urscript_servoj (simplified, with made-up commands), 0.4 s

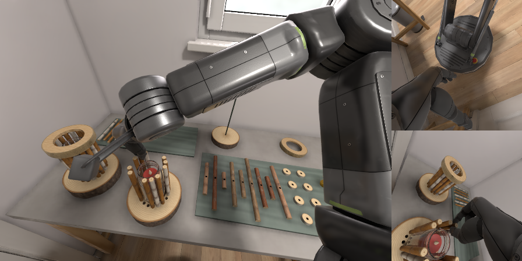R joints 144 24 -112 123 82 -58 70, 430 -12 974, 12 -13 -98, 85 52 3, 1, tips 15 35 124, 16 57 125, 7 45 62, -10 43 56, -22 41 51. L joints 12 62 -43 138 51 -85 -54, 220 263 639, 16 45 -88, 38 79 48, 96, tips 15 12 123, 21 -106 124, 4 -106 125, -13 -107 122, -28 -104 102. Torso joints 181. Base. Head -24 32. Camera 158 -35 1271, 67 -35 -65, -40 -91 7
right: servoj([2.5166, 0.4203, -1.9589, 2.1494, 1.4256, -1.0158, 1.2132])
right: rq_move(253)
right: set_thumb([0.015, 0.035, 0.124])
right: set_index([0.016, 0.057, 0.125])
right: set_middle([0.007, 0.045, 0.062])
right: set_ring([-0.010, 0.043, 0.056])
right: set_little([-0.022, 0.041, 0.051])
left: servoj([0.2098, 1.0786, -0.7481, 2.4003, 0.8834, -1.4857, -0.9454])
left: rq_move(0)
left: set_thumb([0.015, 0.012, 0.123])
left: set_index([0.021, -0.106, 0.124])
left: set_middle([0.004, -0.106, 0.125])
left: set_ring([-0.013, -0.107, 0.122])
left: set_little([-0.028, -0.104, 0.102])
set_torso([0.181])
set_base([0.000, 0.000, 0.0000])
set_head([-0.4231, 0.5577])

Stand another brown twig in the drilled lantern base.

right: servoj([2.5106, 0.4188, -1.9625, 2.1529, 1.4133, -1.0139, 1.2226])
right: rq_move(247)
right: set_thumb([0.015, 0.033, 0.124])
right: set_index([0.016, 0.059, 0.125])
right: set_ring([-0.010, 0.044, 0.056])
right: set_little([-0.021, 0.041, 0.051])
set_base([0.000, 0.000, -0.0001])
